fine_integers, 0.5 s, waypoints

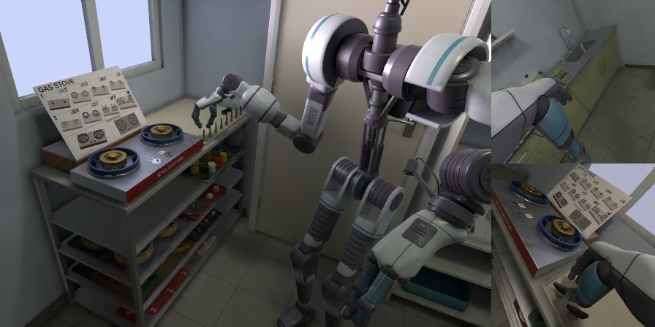R 215 -739 93, 5 -3 -100, 86 -50 6, 19, tips 21 39 153, 30 78 155, 6 78 155. L 520 422 293, 0 0 -100, -100 0 0, 119, tips 22 14 152, 30 -130 154, 6 -130 154. Base. Camera 956 574 755, -53 -68 -50, -81 58 7
21485,-73910,9273,26736,15405,460,1898,2112,3851,15302,3000,7807,15477,622,7771,15487,51959,42216,29250,22220,-22202,4,11900,2155,1357,15193,2991,-12961,15359,581,-13013,15447,0,0,0

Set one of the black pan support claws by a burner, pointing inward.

21719,-73904,6395,26752,15273,526,1884,2112,3906,15302,3014,7755,15488,620,7737,15483,51973,42211,29216,22217,-22199,-8,11900,2155,1357,15193,2991,-12961,15359,581,-13013,15447,-1,-2,1
